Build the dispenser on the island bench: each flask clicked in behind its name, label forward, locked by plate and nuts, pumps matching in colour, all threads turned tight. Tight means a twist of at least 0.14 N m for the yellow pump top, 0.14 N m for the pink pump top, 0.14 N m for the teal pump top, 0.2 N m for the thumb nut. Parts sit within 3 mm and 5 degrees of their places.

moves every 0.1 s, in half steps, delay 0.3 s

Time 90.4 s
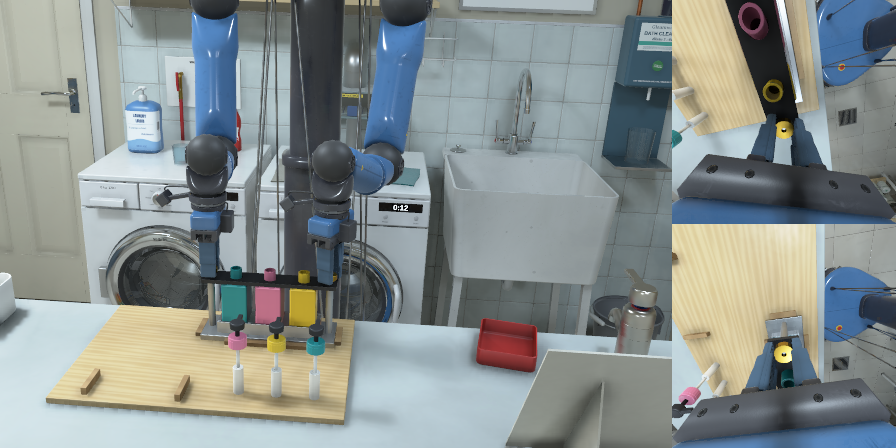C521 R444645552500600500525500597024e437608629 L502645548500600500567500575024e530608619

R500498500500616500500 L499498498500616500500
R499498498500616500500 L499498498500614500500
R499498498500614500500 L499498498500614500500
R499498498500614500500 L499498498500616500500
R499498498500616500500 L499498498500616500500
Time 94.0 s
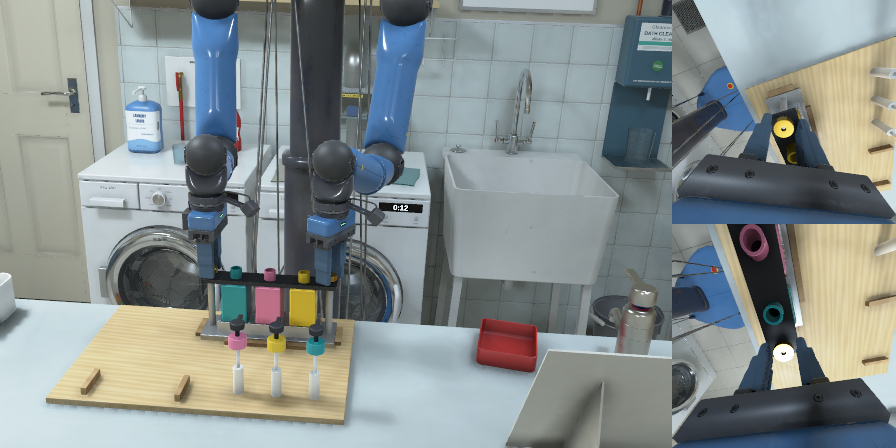C521 R444645552500600500510500400035e437608628 L502645548500600500464500407035e530608620

R500498500500384500500 L500500500500386500500
R500500500500384500500 L500498500500386500500
R500500500500384500500 L500498500500384500500
R500500500500386500500 L500500500500384500500
R500500500500386500500 L501500502500384500500
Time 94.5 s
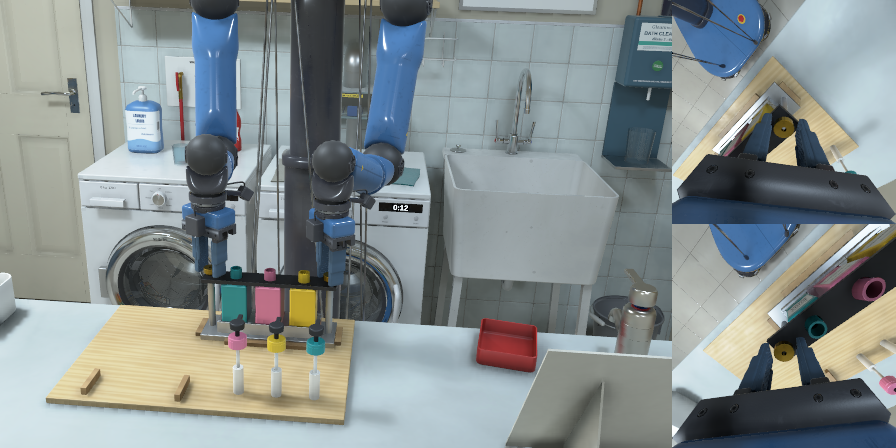C521 R445645552500600500589500454035e437608629 L502645547500600500558500418035e530608620

R500500500500386500500 L501498502500386500500
R500498500500384500500 L500500500500386500500
R500498500500384500500 L500500500498386501500
R500500500500384500500 L500500500498384501500
R500500500500386500500 L500498500501384502500
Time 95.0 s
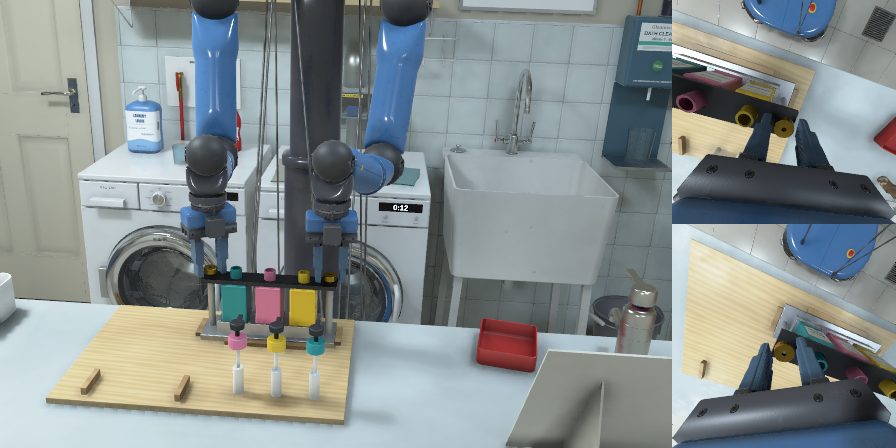C521 R445645552500600500582500557035e437608629 L502645548500600500599500515035e530608620

R500500500500386500500 L500498500501386502500
R500498500500384500500 L500500500500386500500
R501498502498384501500 L500500500500384500500
R501500502498388501500 L500500500500386500500
R500500500500398500500 L501498502500398500500
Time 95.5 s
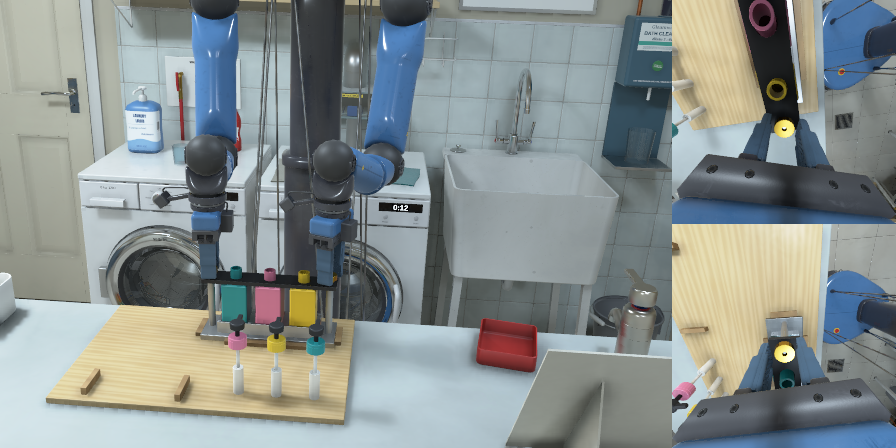C521 R444645552500600500486500599035e437608629 L502645547500600500532500595035e530608619

R500498500500414500500 L501498502500414500500
R500500500500450500500 L500500500500450500500
R500500500500482500500 L500500500500484500500
hold
hold
